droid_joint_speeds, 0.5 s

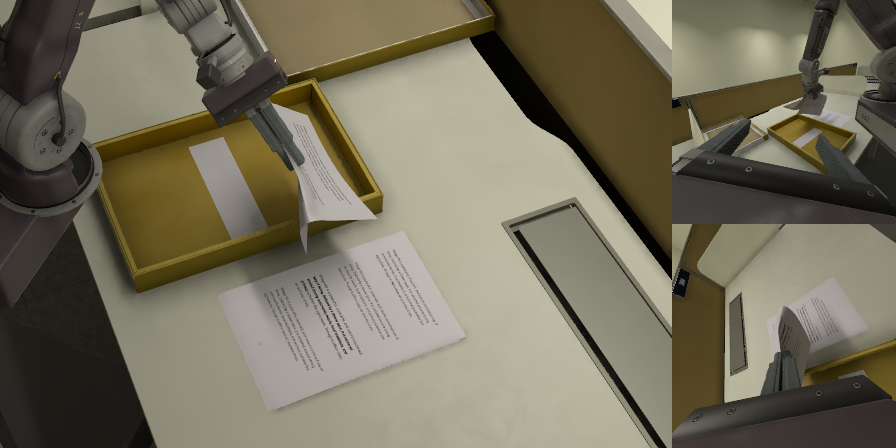R joints 21 25 136 -75 46 14, 257 -457 193, -20 -67 -72, -59 67 -46, 2. L joints 25 39 116 67 88 5, 394 80 296, 9 -98 -20, -95 -2 -32, 110. Torso joints 646. Camera -704 -888 1379, 58 22 -79, 37 -93 1

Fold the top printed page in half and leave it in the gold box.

[-0.89, 0.44, -0.30, 0.25, 0.47, 1.00, 1.00, 0.00, 0.00, 0.00, 0.00, 0.00, 0.00, 0.00, 0.000]
